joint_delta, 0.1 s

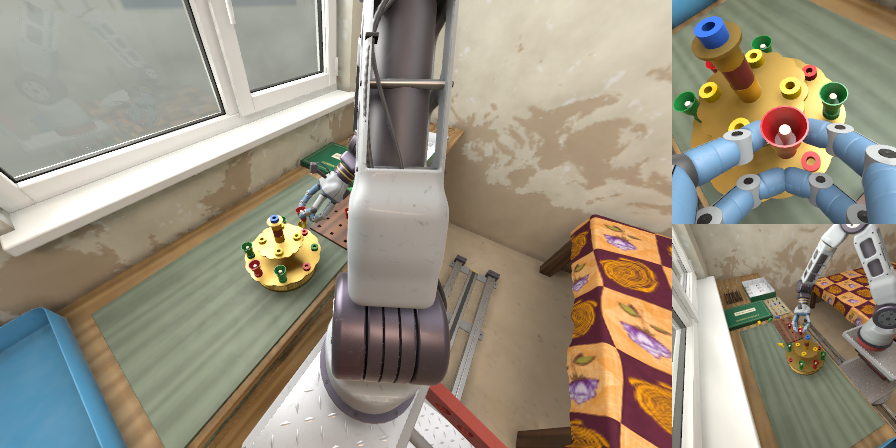R joints 56 31 125 50 59 -52, 614 -213 172, 38 61 -69, 75 -64 -15, 18, tips 18 -16 145, 18 18 146, -18 5 140, -18 -4 140. Torso joints 430. Base. Head -53 45. Camera 252 125 623, 43 -56 -71, -80 -60 0

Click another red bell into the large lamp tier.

R499510493495503492485t501537475i501447458m500464470r500536471 B500500500
